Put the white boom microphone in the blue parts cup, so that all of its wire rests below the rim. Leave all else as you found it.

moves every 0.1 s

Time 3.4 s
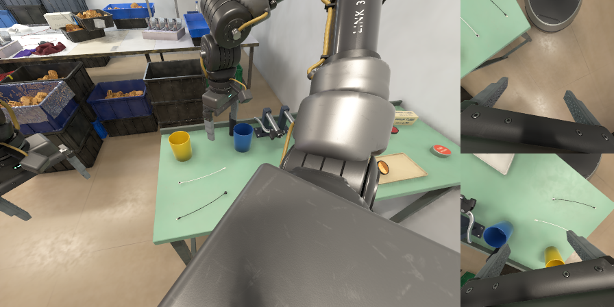C546 R498592364499600500445499417110e554494360 L410591304500600500444500417110e422495242

R500500500500500500485
R497502498500497501500
R492507496501491502473
R484514493502484503500
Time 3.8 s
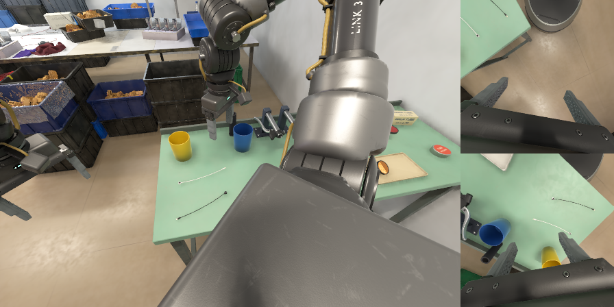C546 R496594363498600500451499413079e553495360 L409591304500600500444500417110e422495242

R476522490502477504483
R469531487502473505500
R465540486502472506484
R465547485501472506500
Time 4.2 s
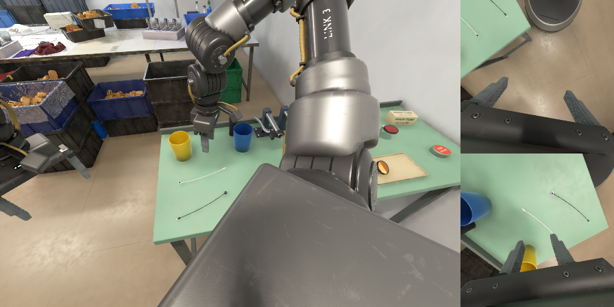C546 R484607358491600501485500401049e541499365 L409591304500600500445500417110e422495242

R468552486500472506484
R475553489499472507500
R482551492499472507500
R489546495499475506500
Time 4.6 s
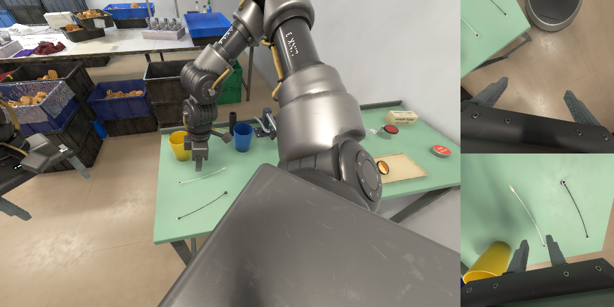C546 R474628354484599495523499403034e527513373 L410591304500600500444500417110e422495242

R494539497499480505500
R497529499499487504500
R500521499500494502500
R500512500
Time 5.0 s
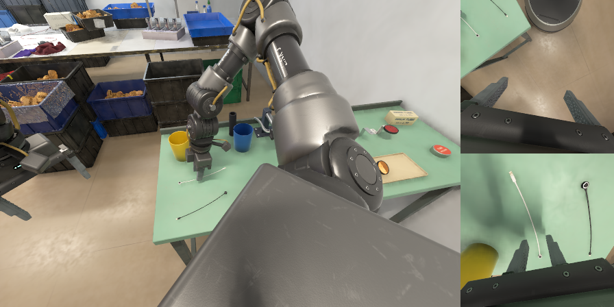C546 R473639353481598492538500408034e524524377 L409591304500600500444500417110e422495242

hold
hold
hold
hold
R500503500500500500486
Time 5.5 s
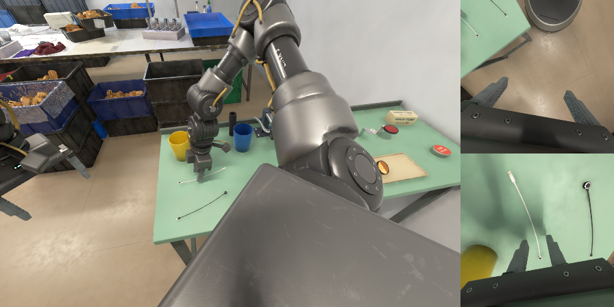C546 R473639353481598492538500407034e523525377 L409591304500600500445500417110e422495242

R500507501
R499510501500501500500
R499511501
R500509500
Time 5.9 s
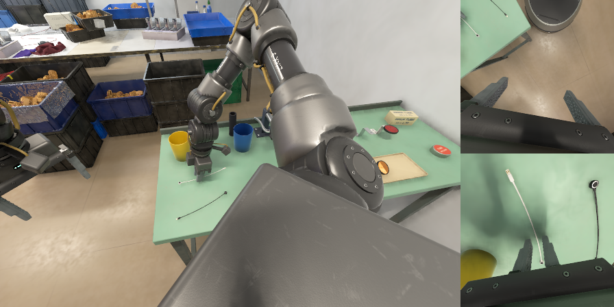C546 R473643354481598492537500407020e522527378 L409591304500600500444500417110e422495242

R501508500
R500504500
hold
hold
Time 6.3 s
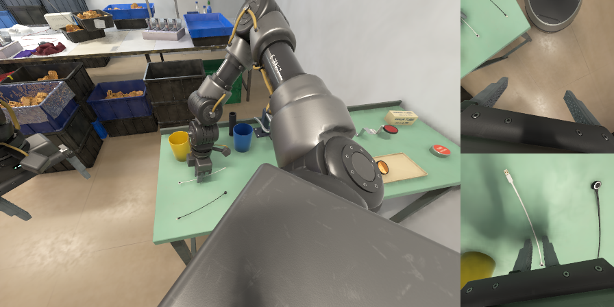C546 R473644354481598492537500407020e521528378 L409591304500600500444500417110e422495242

R500503500500500500480
hold
hold
hold
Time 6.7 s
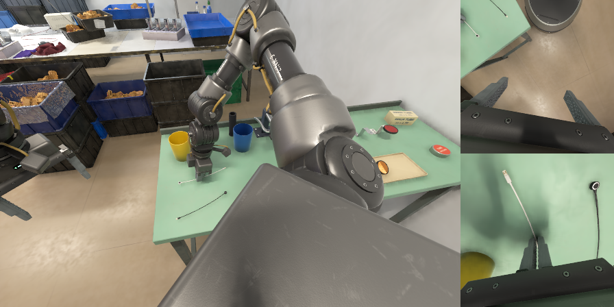C546 R473644354481598492537500407005e521528378 L409591304500600500444500417110e422495242

hold
hold
hold
hold
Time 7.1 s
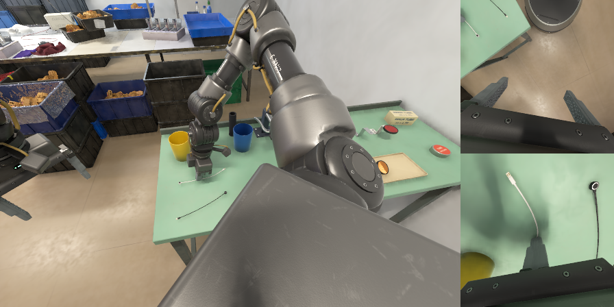C546 R473644354481598492537500407000e521528378 L409591304500600500444500417110e422495242

hold
hold
hold
hold
hold
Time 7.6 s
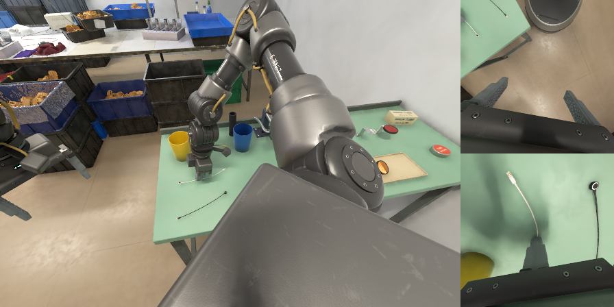C546 R473644353481598492537500407000e521528378 L409591304500600500445500417110e422495242

R499497502
R499489503
R501476502
R503464503
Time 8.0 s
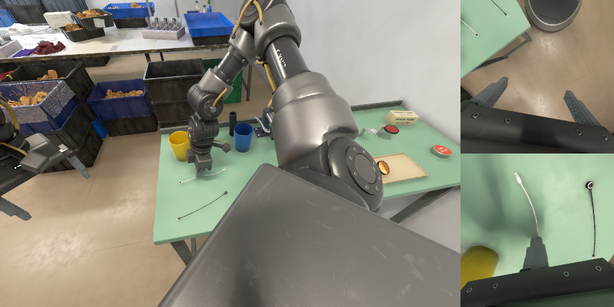C546 R474638354481598492537500407000e524525377 L410591304500600500444500417110e422495241

R506454505
R509448509
R512445513
R514446515 L500500500
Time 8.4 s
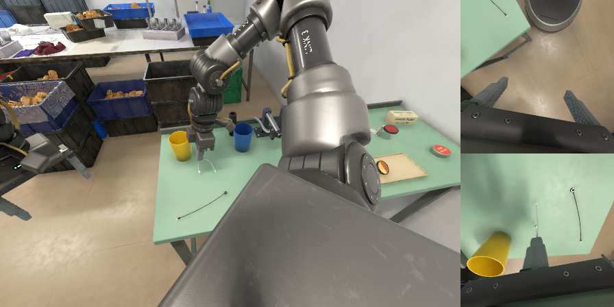C546 R476620357480598492537500407000e537512373 L410591304500600500444500417110e422495242

R516447517
R518448520
R523453525
R528459530e541495487
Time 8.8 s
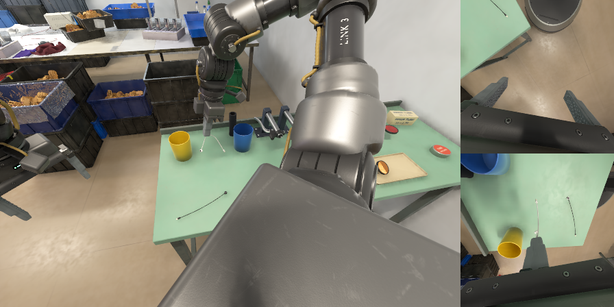C546 R485598367480598492537500407000e554504367 L409591304500600500444500417110e422495242

R532468535e538502490
R534477538
R534487538
R533494536
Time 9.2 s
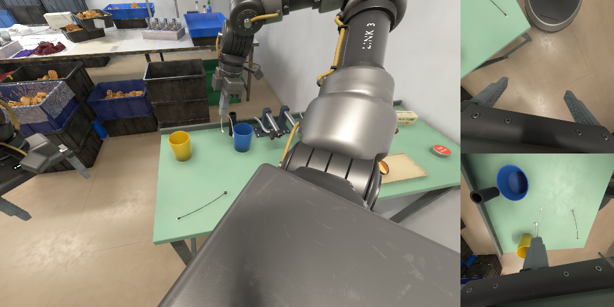C546 R498590381480598492537500407000e568506363 L409591304500600500444500417110e422495242

R529498532
R525500528
R521501523
R517501518
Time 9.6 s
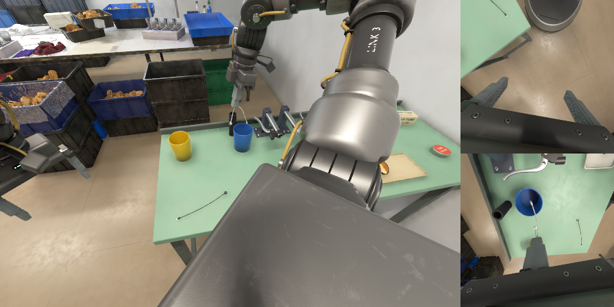C546 R507590391480598492537500407000e572508363 L409591304500600500444500417110e422495242

R513500514
R509500510
R505500505
hold
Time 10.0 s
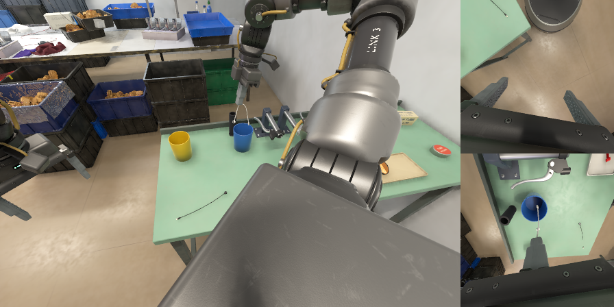C546 R510590395480598492537500407000e573509362 L409591304500600500444500417110e422495242

hold
hold
hold
hold
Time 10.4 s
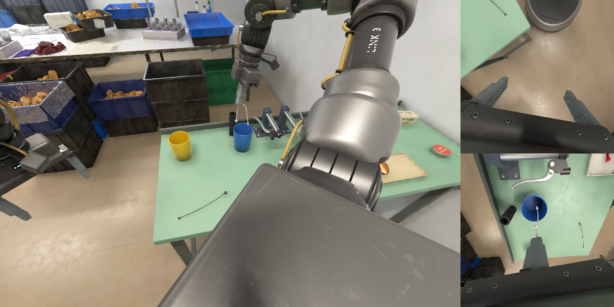C546 R510590395481598492537500407000e573509362 L409591304500600500444500417110e422495242

hold
hold
hold
hold
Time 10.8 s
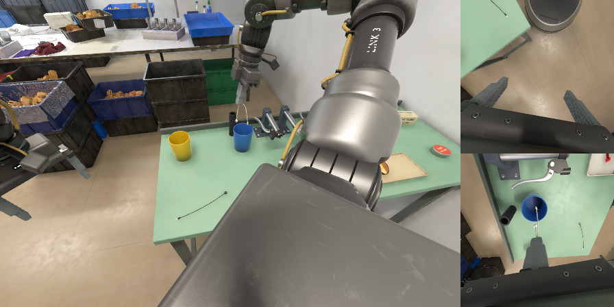C546 R510590395481598492537500407000e573509362 L409591304500600500444500417110e422495242

hold
R500505501
R499510503
R500515505
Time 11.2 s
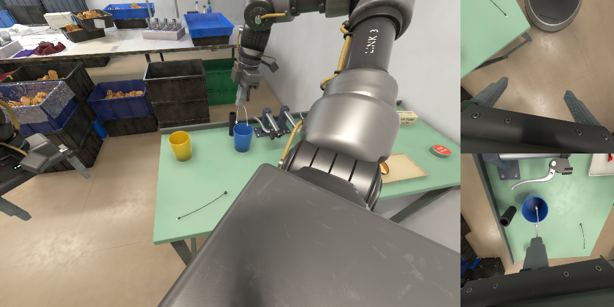C546 R510593396481598492537500407000e573510363 L409591304500600500444500417110e422495242

R501518507
R505519506
R508519505
R508520502
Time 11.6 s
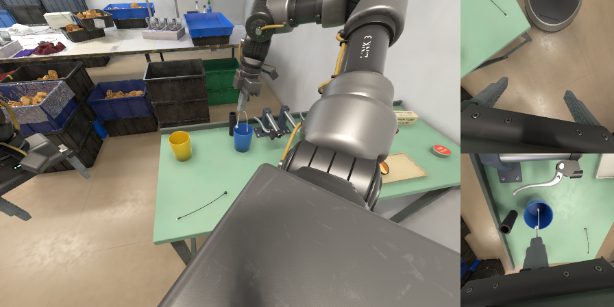C546 R512600398481598492537500407000e573514365 L409591304500600500444500417110e422495242

R505523500
R503529499
R503533499
R503537498
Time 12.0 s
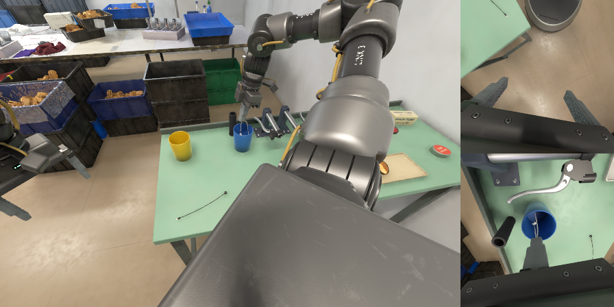C546 R514612398481598492537500407000e575521368 L409591304500600500444500417110e422495242

R503537498
R503535498
R503531499
R501524499
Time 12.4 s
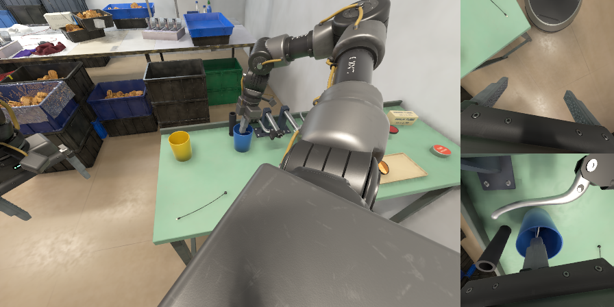C546 R515626397481598492537500407000e575530370 L409591304500600500444500417110e422495242

R501517499
R500508499
hold
hold
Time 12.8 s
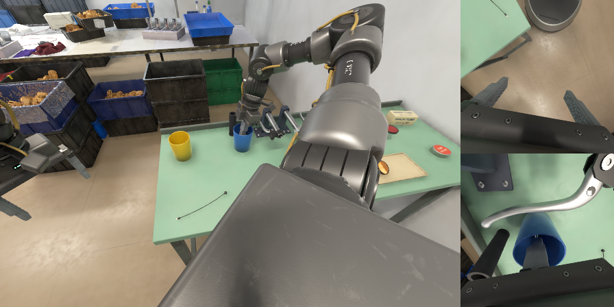C546 R515629397480598492537500407000e575532371 L409591304500600500444500417110e422495242

hold
R500500500
R500500500500500500513
hold
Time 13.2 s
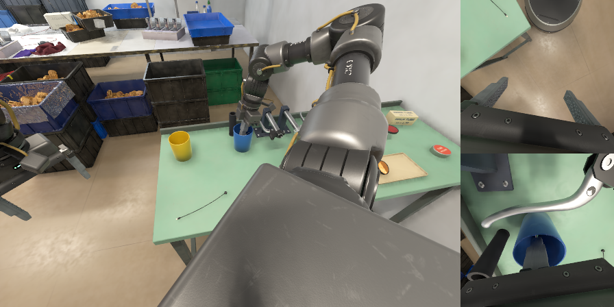C546 R515629397481598492537500407000e575532371 L409591304500600500444500417110e422495242

hold
hold
R500499500
R500493500
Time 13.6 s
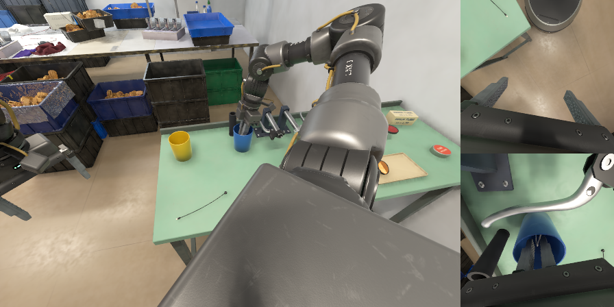C546 R515629397480598492537500407013e575532371 L409591304500600500444500417110e422495242

R501485500
R503471500
R504460499500500500540
R504452494500500500540
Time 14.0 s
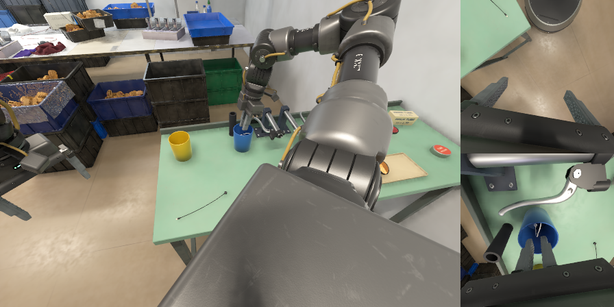C546 R516616397480598493537500407023e577527369 L409591304500600500444500417110e422495242

R504450488500500500540e508467483
R504452484500500500540e508469482
R504456482499501500540
R503465485499500500540
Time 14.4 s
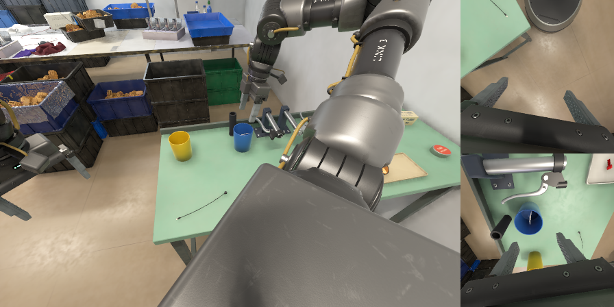C546 R518600392480598493537501407073e581515362 L409591304500600500444500417110e422495242

R502476490499500500537
R501488495
hold
hold
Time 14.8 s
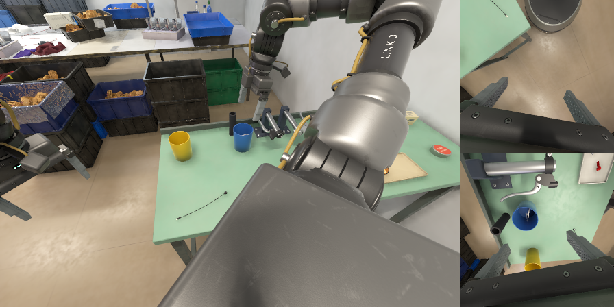C546 R518593389480598492537500407110e582511359 L409591304500600500444500417110e422495242

hold
hold
hold
hold
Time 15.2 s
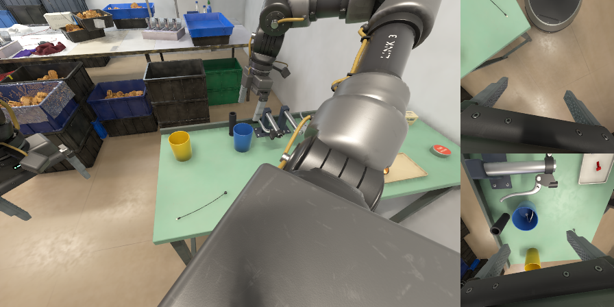C546 R518593389480598492537500407110e582512359 L409591304500600500444500417110e422495242

hold
hold
hold
hold
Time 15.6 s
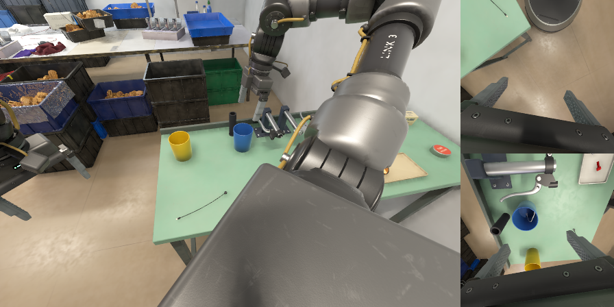C546 R518593389480598492537500407110e582512359 L409591304500600500444500417110e422495242

hold
hold
hold
hold
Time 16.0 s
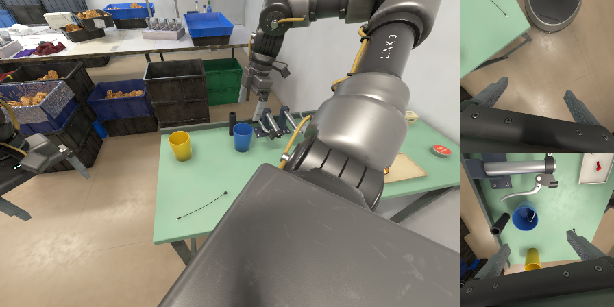C546 R518593389480598492537500407110e582512359 L409591304500600500444500417110e422495242

hold
hold
hold
hold
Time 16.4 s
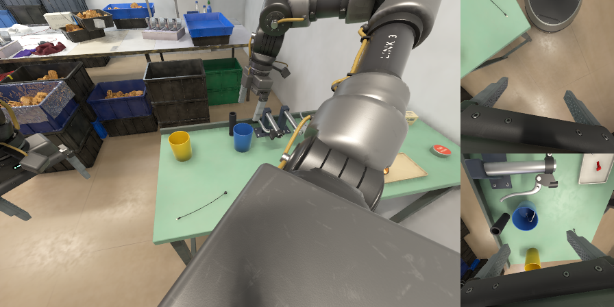C546 R518593389480598492537500407110e582512359 L409591304500600500444500417110e422495242

done
